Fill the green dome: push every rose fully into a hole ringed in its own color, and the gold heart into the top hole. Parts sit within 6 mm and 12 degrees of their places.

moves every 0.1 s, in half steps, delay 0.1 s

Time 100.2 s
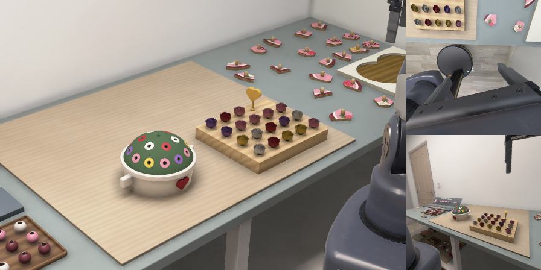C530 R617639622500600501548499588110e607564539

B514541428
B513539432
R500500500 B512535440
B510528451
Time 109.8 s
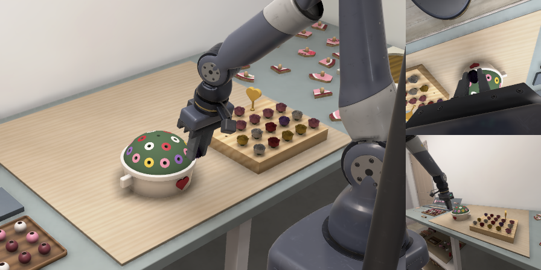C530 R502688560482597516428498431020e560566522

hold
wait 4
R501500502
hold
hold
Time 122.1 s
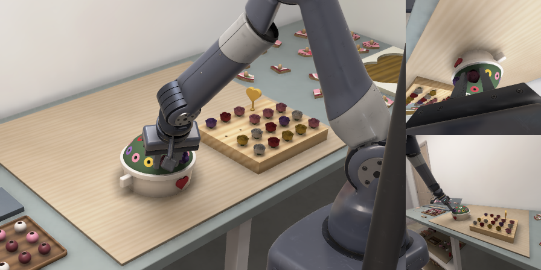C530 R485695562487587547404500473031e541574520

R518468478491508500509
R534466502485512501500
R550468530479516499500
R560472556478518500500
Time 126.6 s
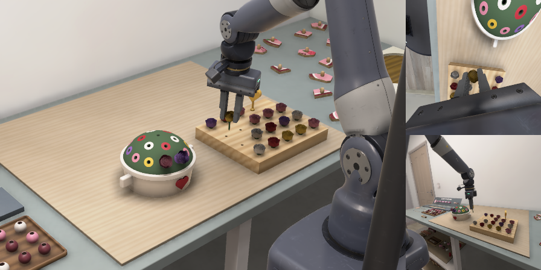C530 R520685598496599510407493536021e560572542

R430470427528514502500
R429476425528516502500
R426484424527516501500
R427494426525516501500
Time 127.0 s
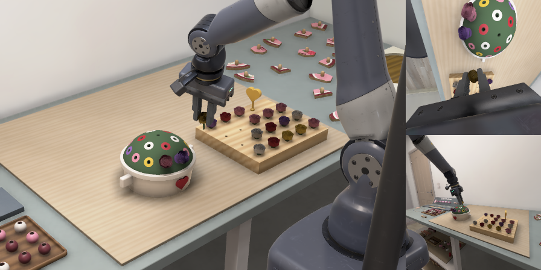C530 R504679582498595530411484543021e559568527

R426500429526516503500
R428508428528516502500
R429516430527516501500
R429524434527516501500
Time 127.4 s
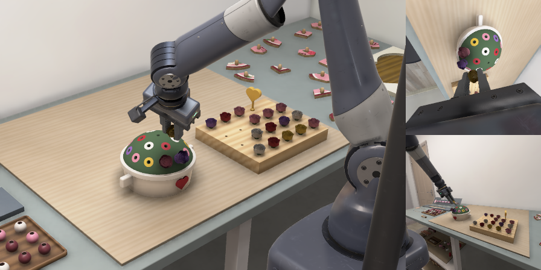C530 R487679566502587549417474549021e548570519

R438528445528516502500
R454528460528514502500
R471524476523512502500
R487520491516508501500
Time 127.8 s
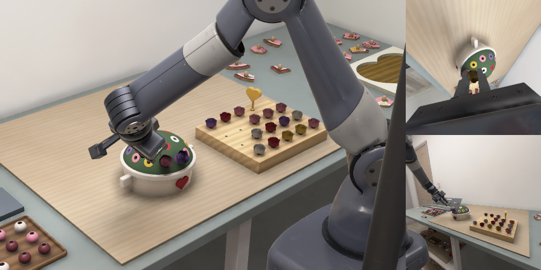C530 R474686555508576565422464551021e531579512

R497512499509504500500
R501504502503502501500
hold
hold
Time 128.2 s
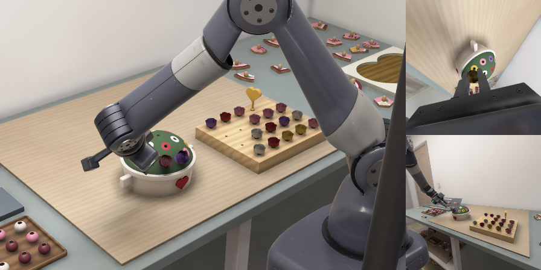C530 R473688554510572569424461552021e525583510

hold
R503498501
R504498503
hold
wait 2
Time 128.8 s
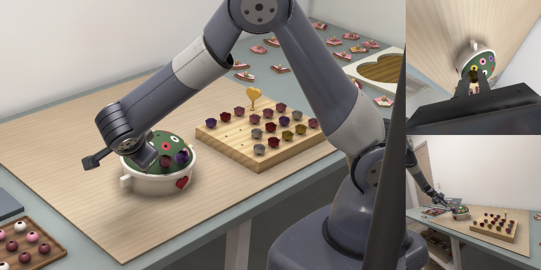C530 R473688554510572569424461552021e526583511

R505508511
R507516519
R508516521502500499500
R508512516
R508514516
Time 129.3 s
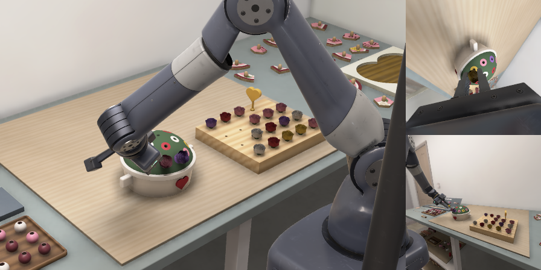C530 R474691557510572569424461552021e524584512

R507514519
R508516521
R508516521
R506512517
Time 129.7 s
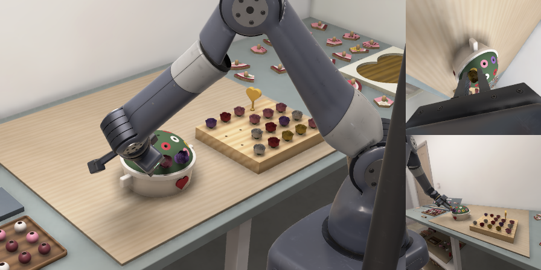C530 R475694561510571569424461552021e523586514

R506508513
R503504507
R504504505
hold
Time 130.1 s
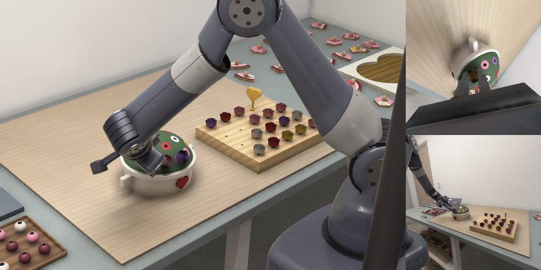C530 R476695563510571569424460551021e522586516

hold
R504502503500500500510
R503500501
R500496500
R500494496
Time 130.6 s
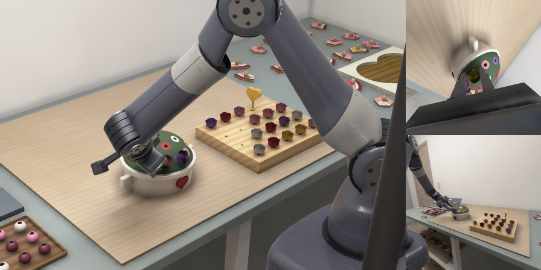C530 R476696563510571570424461551031e522587516

R498488487
R499480479
R499468470495506504500
R504460471491514509509
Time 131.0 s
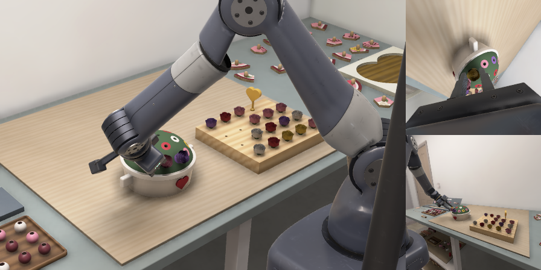C530 R475693561510571570424460551031e523586514

R520456495486518513500
R539458526484522517500
R556464553484524517500
R565472571483526515500
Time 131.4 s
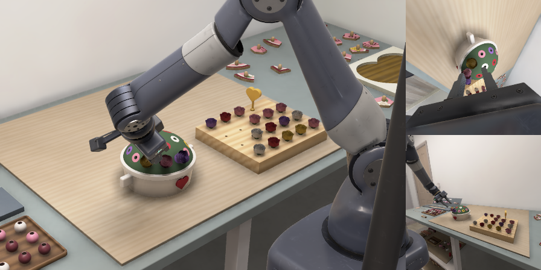C530 R478686558511577563433459562040e532579515

R566482579483524515500
R567488581484524517500
R568494583485524516500
R567498585485524516500
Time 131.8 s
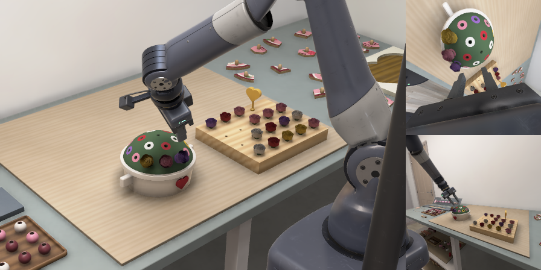C530 R493680576512586549453461579040e545572523

R565500584483524515500
R564502583483524515500
R562506584485524516500
R562512584485524516500
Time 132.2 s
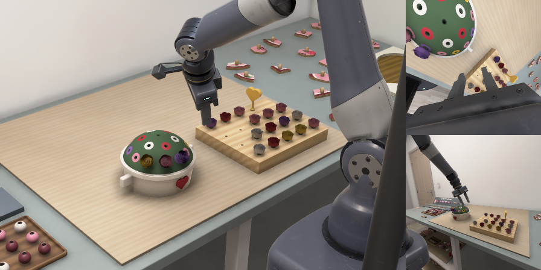C530 R507680594509593536473468591040e553571532

R561516582485524514500
R562518584485524516500
R561520582485524516500
R560524580485522516500
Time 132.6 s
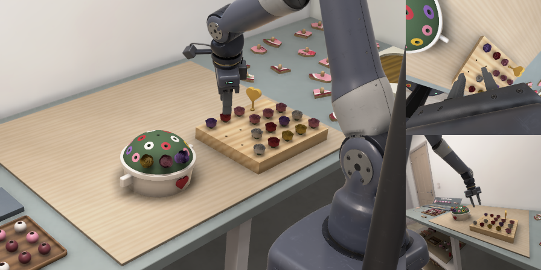C530 R521684613503597524493477597040e558574544

R558534581484522517500
R556540575483524515500
R549550565485524514500
R541558554487522515500
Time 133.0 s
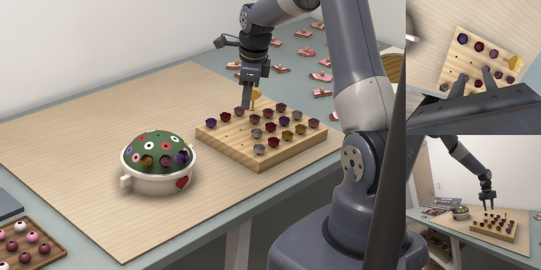C530 R534691630494599511513489599040e563582560

R524560533490516511500
R510556513494510507500
R503542501
R501526497500502500500
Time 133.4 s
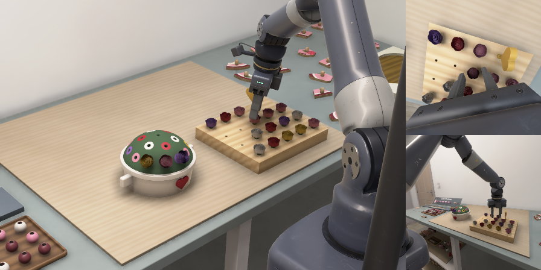C530 R540704638486599505525499597040e566592572

R499512498
hold
hold
hold
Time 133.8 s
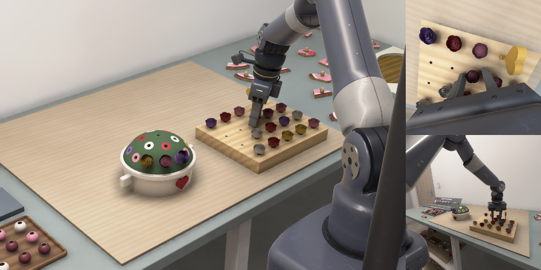C530 R540708638487599505526499596040e566594573

hold
hold
R500498496
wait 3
R500498500500500500476
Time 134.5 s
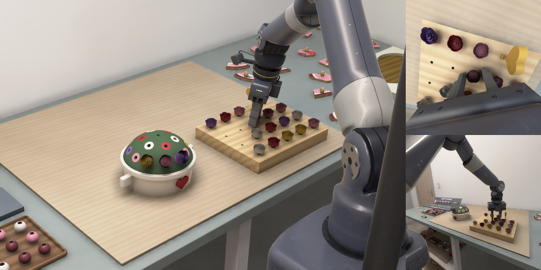C530 R540708637487599505526499596040e566593573

hold
hold
hold
hold
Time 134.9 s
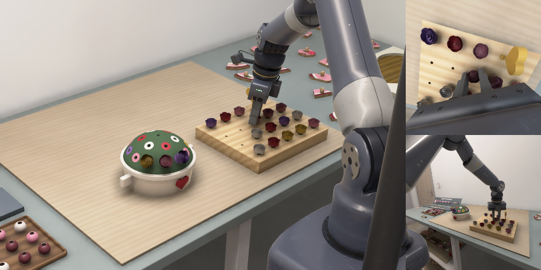C530 R540708638487599505526499596023e566593573

hold
R501490497
R501478497
R501458497
R500440496504502498500
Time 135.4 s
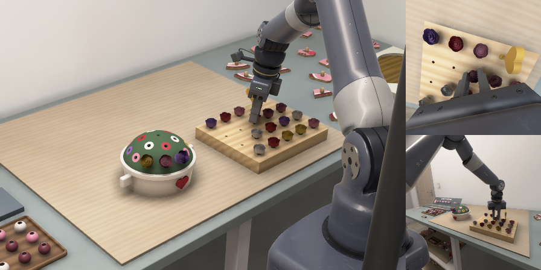C530 R540706638487599505526499596021e566592572

R489428485507504497500
R471424467512508492500
R455428453517510490500
R446438442520510491500
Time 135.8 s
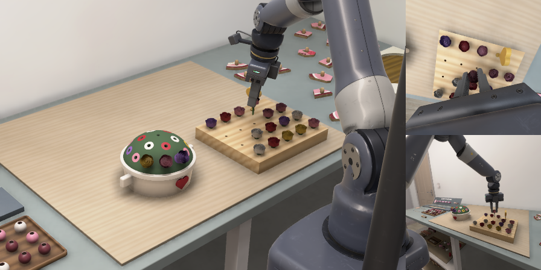C530 R537691634490599510529493595021e565584563

R440450435518510491500
R434458432515512490500
R432464431517512490500
R431470429517512490500
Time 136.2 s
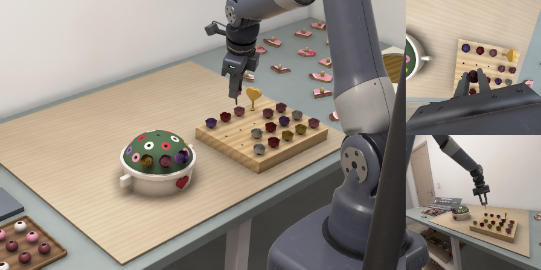C530 R523680621498597524536478591021e560575547

R431476429518510491500
R430482427518510491500
R430488427515512490500
R428492428515512490500
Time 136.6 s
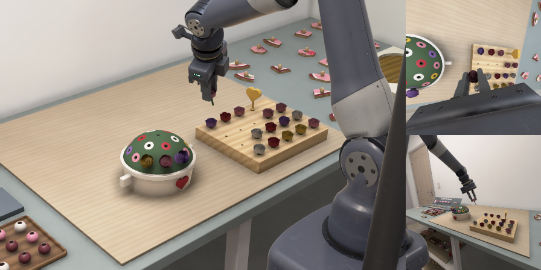C530 R507674606508593537540463584021e554572536

R431496429516512492500
R430500427518510491500
R431504429518510491500
R429508430515512490500
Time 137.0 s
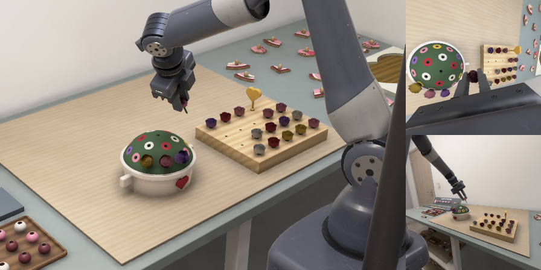C530 R491674590518586547544450575021e543575529

R429514430515512490500
R432520431518510491500
R432524431518510491500
R434528436517510490500
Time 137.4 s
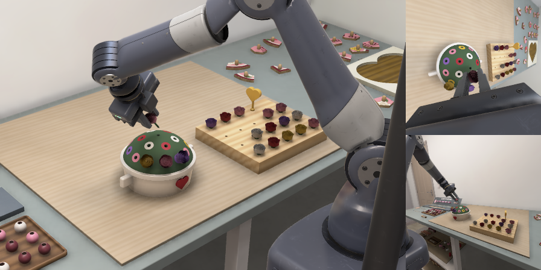C530 R475677575528578556546438564021e527584523

R445534444517512490500
R459536460518512491500
R475532476516508492500
R494524492513506494500
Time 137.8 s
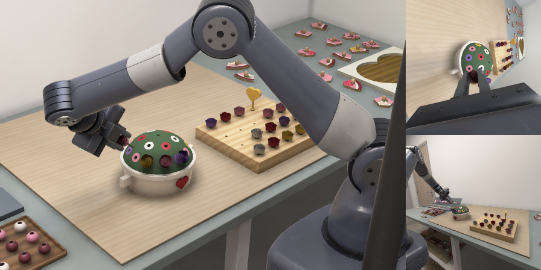C530 R462684563539568562546427551021e511599517

R504514503507504497500
hold
hold
hold
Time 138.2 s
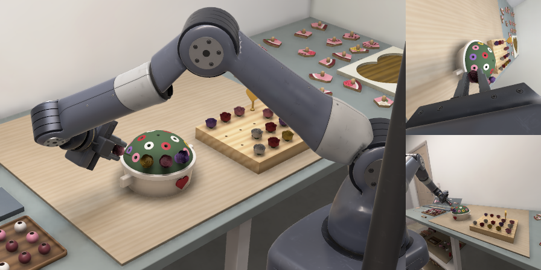C530 R461688562544562565544422545021e507605516

hold
hold
R504498503
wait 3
R510506506
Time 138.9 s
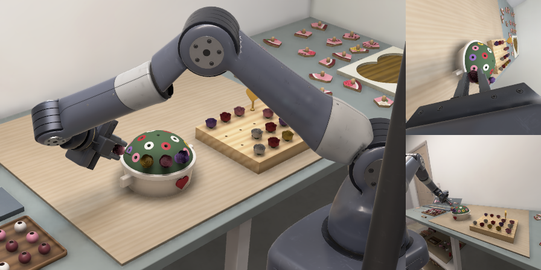C530 R462688562543562565544422545021e507605516

R517514512501498502500
R518516514
R515514513
R513514514
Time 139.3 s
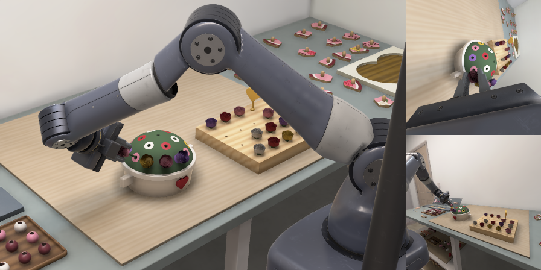C530 R464691565542562566545422545021e508604517

R515514513
R518514514
R518514516
R515512513
